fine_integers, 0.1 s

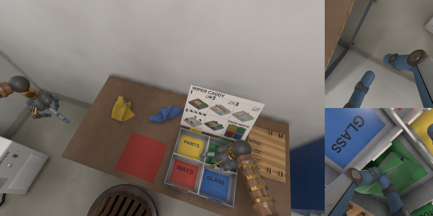R 552 -522 71, 0 0 -100, 100 0 0, 0, tips 0 -9 180, 116 0 177, 2 8 179, -116 0 177. L 513 541 139, -1 0 -100, -97 24 1, 30, tips 0 25 179, 146 0 157, 0 -25 179, -146 0 157. Base. Camera 257 -259 1090, 45 15 -88, 31 -95 0
55186,-52184,7134,22173,22227,52,0,0,-897,17992,11592,-21,17718,151,795,17948,-11552,-8,17687,51282,54081,13894,19325,-24730,-94,3019,0,2466,17867,14613,0,15738,-25,-2513,17882,-14604,-2,15731,0,0,0

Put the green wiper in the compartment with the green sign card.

55186,-52187,7467,22178,22216,61,0,0,453,16842,12842,-21,17068,1,-1155,16248,-12802,-8,17037,51266,54096,13901,19324,-24727,-82,3028,0,2445,17861,14678,0,15722,-24,-2560,17896,-14554,-2,15722,-3,-9,0
